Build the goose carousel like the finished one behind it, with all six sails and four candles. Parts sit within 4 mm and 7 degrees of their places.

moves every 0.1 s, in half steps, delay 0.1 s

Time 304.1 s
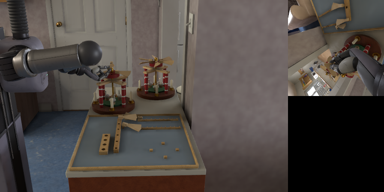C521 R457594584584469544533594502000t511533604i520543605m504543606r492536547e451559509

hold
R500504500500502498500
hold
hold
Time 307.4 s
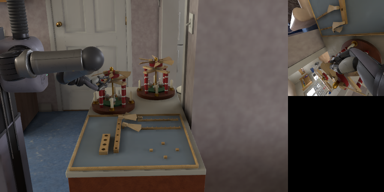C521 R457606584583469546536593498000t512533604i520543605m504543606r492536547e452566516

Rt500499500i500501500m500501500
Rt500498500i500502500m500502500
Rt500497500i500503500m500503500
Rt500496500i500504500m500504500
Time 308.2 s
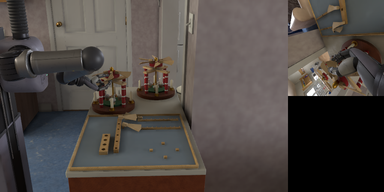C521 R457606584583469546536593498019t512523605i520555605m504555606r492535551e452566516

Rr500499504
Rm500501499
R500500498500502500500
R500500480
R502498459498506502500t500499500i500501500m500502500e500486471
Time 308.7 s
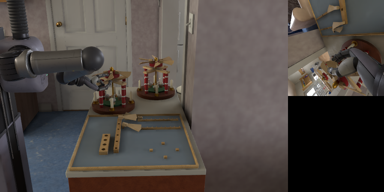C521 R457606584583469545536593498021t512522605i520556605m505556605r492534555e452566516

R505488452494520511500
R508478458488536523500
R510470469484550534500e496480511
R514468477483558538500e493456528
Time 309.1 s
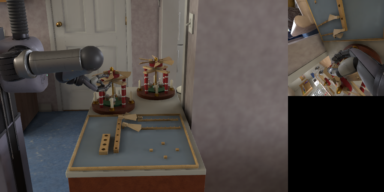C521 R458605576589475538530595492023t512522605i520557605m505558605r492534555e452564512

R514470481486560540500e489432535
R515474483488560541500e483428536
R516482480492562542500e481430526
R516488480496562542500e480434520
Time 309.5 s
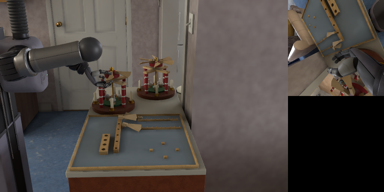C521 R461600571600499506503597477024t512521605i520557605m505558605r492534555e450555516

R518494480501562543500e478438515
R518496480504560542500e478442511
R520500480508560541500e481452506
R522502479512560540500e491478496
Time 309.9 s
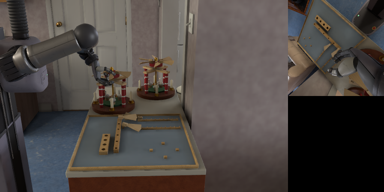C521 R464600567593523470471594481024t512521605i520557605m505558605r492534555e446544519

R524504477516560540500
R524508477518560539500
R523510475522560536500
R525512474525560534500
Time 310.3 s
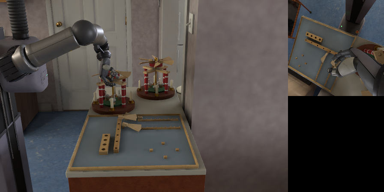C521 R468601562569546444446584504024t512521605i520557605m505558605r492534555e446543518

R525514472529560531500
R525516472530560529500
R525518470532560526500
R525520470535560523500
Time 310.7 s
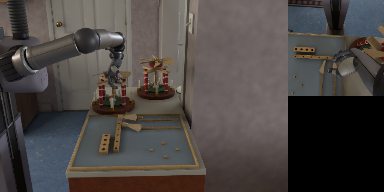C521 R471604557535567434438569537024t512521605i520557605m505558605r492534555e449549510

R522524469537560519500
R522526469538560515500
R522528467539562510500
R522532467540562508500
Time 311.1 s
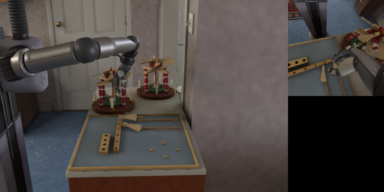C521 R474609552503582443450550571024t512521605i520557605m505558605r492534555e449555499

R519538465542560504500
R519544465543560499500
R518552466542560496500e457552399
R516558466542560494500
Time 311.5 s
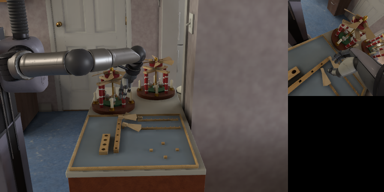C521 R478616547484593468479528594024t512521605i520557605m505558605r492534555e446562483

R514564467541558492500
R512568471537554490500
R504568481527540490500
R498564492515524495500
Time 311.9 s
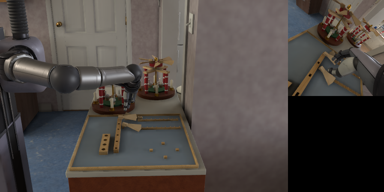C521 R480626542481598498514505599024t512521605i520557605m505558605r492534555e437571468

R494544499
hold
R498506502
hold
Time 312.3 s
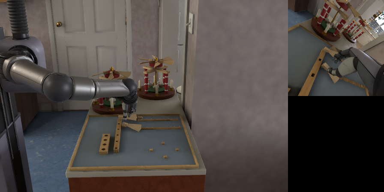C521 R480635541484598507524497597024t512521605i520557605m505558605r492534555e434575464

hold
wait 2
R496514503
R495530503
R493544504
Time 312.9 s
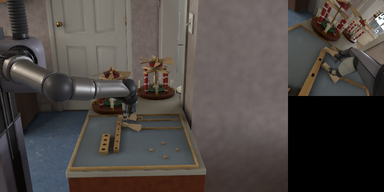C521 R480636541484598507524497597024t512521605i520557605m505558605r492534555e434575464

R493544504500502498500
R493530504
hold
R498504502500500500500
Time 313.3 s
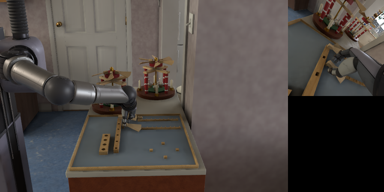C521 R479643542484599507525497597024t512521605i520557605m505558605r492534555e434578465

Rt500505500i500496500m500496500
Rt500506500
Ri500495500m500495500
Rt500505500i500495500m500495500
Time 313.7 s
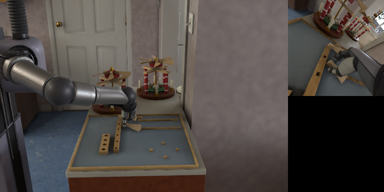C521 R479643542484598507525497597017t512525605i520555605m505555605r492534555e435578465

Rt500505500i500495500m500495500
Rt500505500i500495500m500495500
Rt500503499i499499500m500499500
Rt501511496i499496498m500496498r500500499
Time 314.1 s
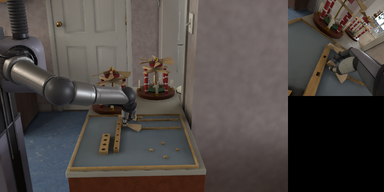C521 R479643542484598507525497597009t512528605i520550606m505551606r492534555e435578465

Rt502517493i498493497m500493496r500500497
Rt502519493i498491497m500492496
Rt502518493i498490497m500491496
Rr500500498
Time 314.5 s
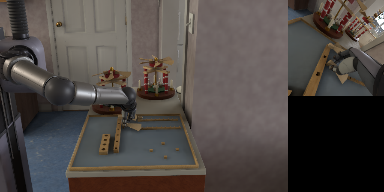C521 R479643542484598507525497597007t513530604i520550605m505550605r492534553e435578465

Ri499490496r500500498
Rm499492496r500500498
hold
Rr500500498
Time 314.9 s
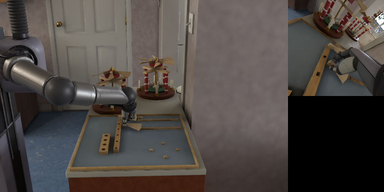C521 R479643542484598507525497597007t513530604i520549605m506550605r492534551e435578465

hold
hold
R496478503i498491497r500501499
R497458507500498500500
R494438530500492498500
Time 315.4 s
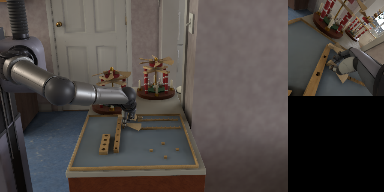C521 R479643542484598507525497597007t513530604i520549605m506550605r492534549e434578465

R489430557500482498500r500501499
R485426587497474496500
R482422604497470496500e545474560
R481418608497468495500e547472570
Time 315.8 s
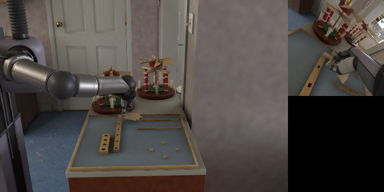C521 R478632549485599505516497599007t513530604i520550605m506550605r492535547e438573468

R480414604499468494500
R482408600499470494500
R483406597499470496500
R481404598499470496500
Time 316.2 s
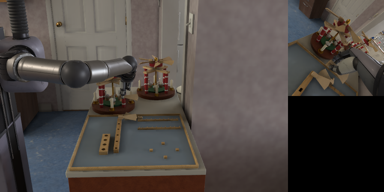C521 R475618567487599501498499600007t513530604i520550605m506550605r492536547e445568480

R481406598499470496500
R482406600499470494500
R480412602499470494500
R479426608501468494500
